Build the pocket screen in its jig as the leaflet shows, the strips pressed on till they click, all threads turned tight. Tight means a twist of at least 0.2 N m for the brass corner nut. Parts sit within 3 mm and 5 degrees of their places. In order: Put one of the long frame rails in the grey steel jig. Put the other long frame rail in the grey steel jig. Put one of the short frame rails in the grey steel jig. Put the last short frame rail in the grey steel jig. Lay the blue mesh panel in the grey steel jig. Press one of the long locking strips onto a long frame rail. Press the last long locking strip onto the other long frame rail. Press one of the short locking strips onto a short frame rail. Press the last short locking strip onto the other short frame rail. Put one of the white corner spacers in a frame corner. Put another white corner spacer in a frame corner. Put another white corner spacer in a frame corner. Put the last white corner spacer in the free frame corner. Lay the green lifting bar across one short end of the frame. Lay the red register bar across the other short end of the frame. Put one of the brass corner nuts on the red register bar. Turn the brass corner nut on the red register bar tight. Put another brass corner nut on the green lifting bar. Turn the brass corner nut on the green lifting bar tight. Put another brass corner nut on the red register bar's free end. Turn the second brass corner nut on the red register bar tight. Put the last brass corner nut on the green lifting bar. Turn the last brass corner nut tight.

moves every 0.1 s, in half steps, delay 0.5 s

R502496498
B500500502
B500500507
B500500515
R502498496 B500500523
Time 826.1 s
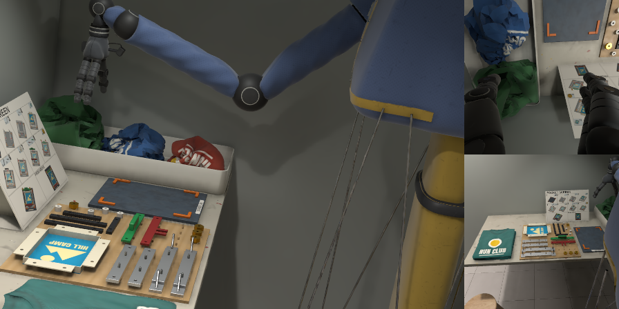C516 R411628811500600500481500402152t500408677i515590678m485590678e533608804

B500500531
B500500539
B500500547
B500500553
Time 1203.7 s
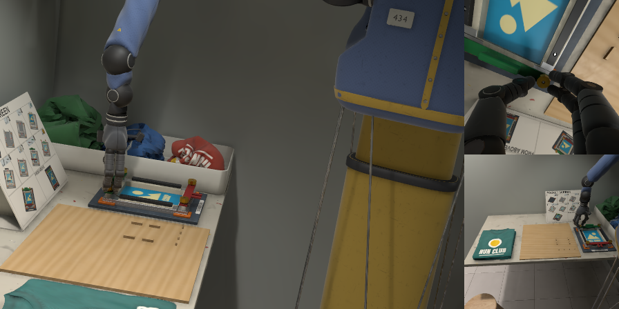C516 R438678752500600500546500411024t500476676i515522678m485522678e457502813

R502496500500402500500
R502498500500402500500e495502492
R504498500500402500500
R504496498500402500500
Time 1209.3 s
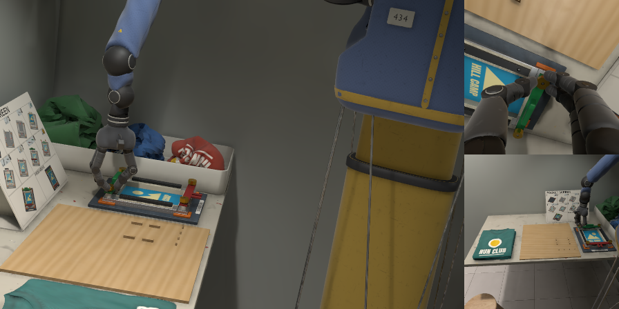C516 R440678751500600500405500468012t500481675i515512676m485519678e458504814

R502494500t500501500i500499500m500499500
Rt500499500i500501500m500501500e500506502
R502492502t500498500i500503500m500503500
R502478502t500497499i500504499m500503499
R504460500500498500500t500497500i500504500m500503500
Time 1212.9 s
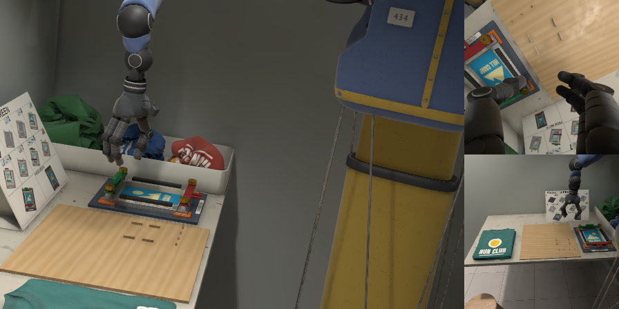C516 R452646723500600500439500421059t500458677i515540678m485540678e458503815

done
